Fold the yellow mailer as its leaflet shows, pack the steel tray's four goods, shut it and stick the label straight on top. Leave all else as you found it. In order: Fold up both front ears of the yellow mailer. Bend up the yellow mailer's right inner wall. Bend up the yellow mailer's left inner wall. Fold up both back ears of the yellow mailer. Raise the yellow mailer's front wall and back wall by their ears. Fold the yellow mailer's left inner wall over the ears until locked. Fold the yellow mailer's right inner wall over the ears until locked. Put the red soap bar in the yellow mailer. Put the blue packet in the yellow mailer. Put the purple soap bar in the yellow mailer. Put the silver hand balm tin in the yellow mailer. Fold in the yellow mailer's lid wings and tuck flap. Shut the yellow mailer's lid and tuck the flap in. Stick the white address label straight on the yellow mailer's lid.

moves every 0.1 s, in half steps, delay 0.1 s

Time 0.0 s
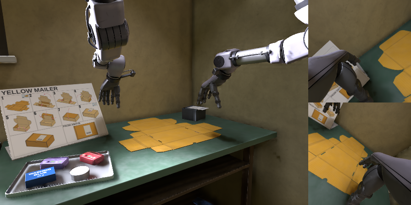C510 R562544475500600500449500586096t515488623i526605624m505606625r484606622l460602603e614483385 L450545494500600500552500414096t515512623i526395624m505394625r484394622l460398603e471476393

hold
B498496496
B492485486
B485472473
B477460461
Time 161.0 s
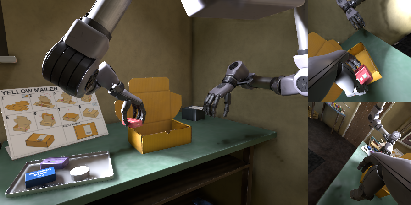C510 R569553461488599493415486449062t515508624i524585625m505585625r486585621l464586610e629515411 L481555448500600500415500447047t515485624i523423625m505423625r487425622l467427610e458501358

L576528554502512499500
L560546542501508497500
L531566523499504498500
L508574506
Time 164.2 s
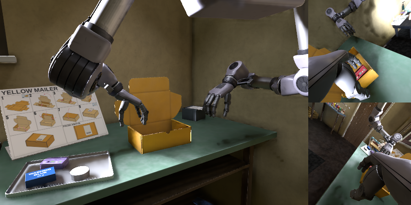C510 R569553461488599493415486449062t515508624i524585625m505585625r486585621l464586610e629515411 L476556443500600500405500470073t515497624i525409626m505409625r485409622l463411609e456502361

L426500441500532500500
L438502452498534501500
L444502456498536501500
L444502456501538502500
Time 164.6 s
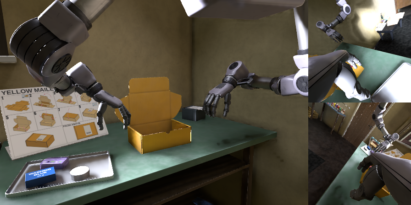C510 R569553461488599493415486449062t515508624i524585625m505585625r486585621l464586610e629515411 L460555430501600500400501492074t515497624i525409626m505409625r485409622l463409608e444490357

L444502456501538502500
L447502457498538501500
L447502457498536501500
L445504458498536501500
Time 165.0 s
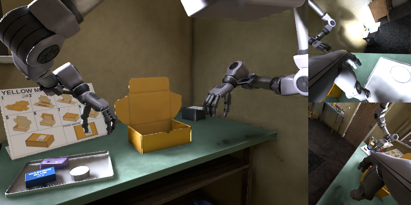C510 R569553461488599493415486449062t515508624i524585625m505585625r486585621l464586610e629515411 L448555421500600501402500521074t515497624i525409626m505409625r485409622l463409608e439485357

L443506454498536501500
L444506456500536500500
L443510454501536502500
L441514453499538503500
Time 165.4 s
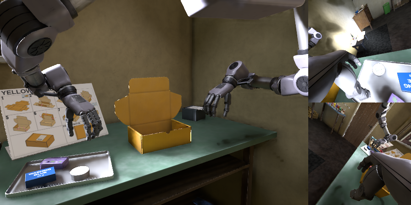C510 R569553461488599493415486449062t515508624i524585625m505585625r486585621l464586610e629515411 L436556412501600500411500546074t515497624i525409626m505409625r485409622l463409608e435480357

L439518454498538501500
L440518456500536500500
L438518452500536500500
L440518451501536502500
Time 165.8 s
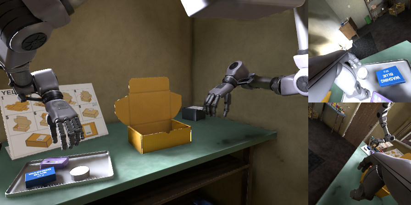C510 R569553461488599493415486449062t515508624i524585625m505585625r486585621l464586610e629515411 L423560402501600500427500569074t515497624i525409626m505409625r485409622l463409608e433478357

L449516459501532502500
L460512472498524501500
L477506483498514501500
L491504493
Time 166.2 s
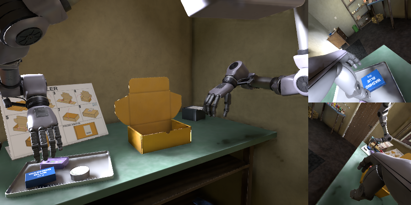C510 R569553461488599493415486449062t515508624i524585625m505585625r486585621l464586610e629515411 L412563393501600500445500583074t515497624i525409626m505409625r485409622l463409608e432476357

hold
hold
hold
hold
L503528501
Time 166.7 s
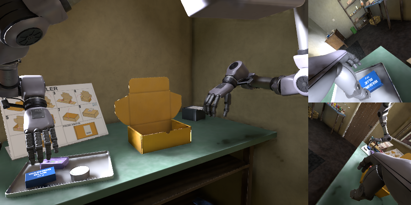C510 R569553461488599493415486449062t515508624i524585625m505585625r486585621l464586610e629515411 L411564392500600500447500585074t515497624i525409626m505409625r485409622l463409608e432476357

L504556501
L506564500
L502556499
L497548499
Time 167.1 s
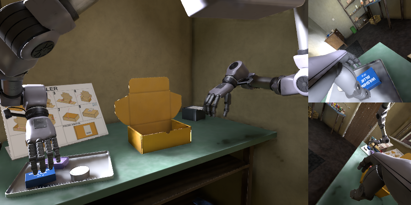C510 R569553461488599493415486449062t515508624i524585625m505585625r486585621l464586610e629515411 L412573392501600500447501585074t515497624i525409626m505409625r485409622l463409608e436483360

L500544500
L503526501
hold
L497500499
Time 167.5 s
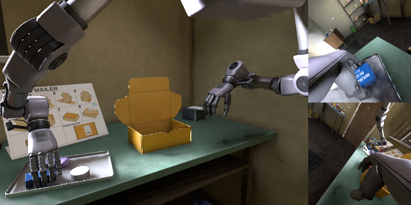C510 R569553461488599493415486449062t515508624i524585625m505585625r486585621l464586610e629515411 L412582392501600500447501585074t515497624i525409626m505409625r485409622l463409608e440489365

Lt500498500i500501500m500502500r500502500l501505501
Lt500495500i500505500m500505500r500505500l502508501
Lm500505500
Lt500495500i500504500m500505500r500505500l501505500
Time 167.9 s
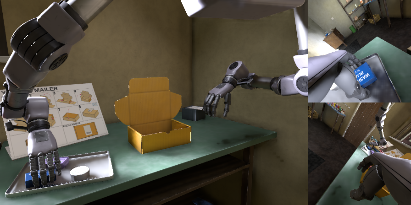C510 R569553461488599493415486449062t515508624i524585625m505585625r486585621l464586610e629515411 L411582392500600500447500585070t515496624i524410626m505411625r485411622l464414609e440489365

Lt500495500i500505500m500505500r500505500l501504500
Lm500505500r500505500l501504500
Lt500496500i500505500m500505500r500505500l501504500
Lt500496500i500505500m500505500r500505500l501504500
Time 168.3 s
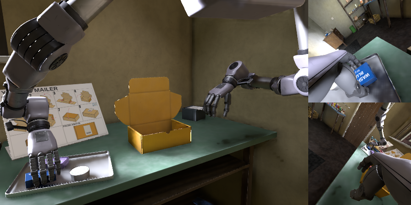C510 R569553461488599493415486449062t515508624i524585625m505585625r486585621l464586610e629515411 L411582392500600500447500585058t515490624i524416625m505417625r486417622l465421609e440489365

Lt500496500i500505500m500505500r500505500l501504500
Lt500496500i500505500m500505500r500505500l501504500
Lt500501500i500505500m500499500r500505500l501504500
Lt500499500i500501500m500501500r500501500l500501500
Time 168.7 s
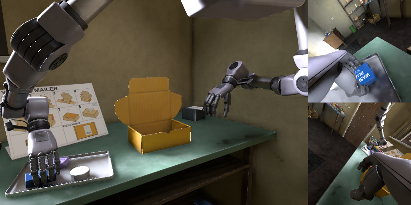C510 R569553461488599493415486449062t515508624i524585625m505585625r486585621l464586610e629515411 L411582392500600500447500585050t515487624i523422626m505422625r486422622l466426609e440489365

Lt500493500i500501500
Lt501487499i500503500m500503500r500501500
Lt501486498i500505499m500503499r500501500
hold
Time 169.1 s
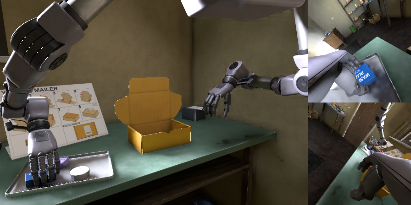C510 R569553461488599493415486449062t515508624i524585625m505585625r486585621l464586610e629515411 L411582392500600500447500585049t515486625i523422626m505422625r487423622l466427609e440489365

Li499508499m500505499r500502499l500502500
Lt500488499
hold
hold
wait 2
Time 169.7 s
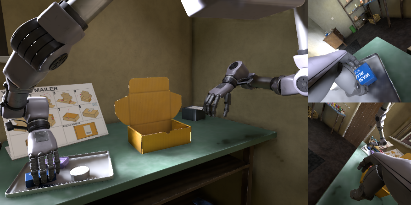C510 R569553461488599493415486449062t515508624i524585625m505585625r486585621l464586610e629515411 L411582392500600500447500585048t515486624i523423626m505423625r487423621l467428609e440489365

hold
hold
L498500501
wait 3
L500472500
L501444502
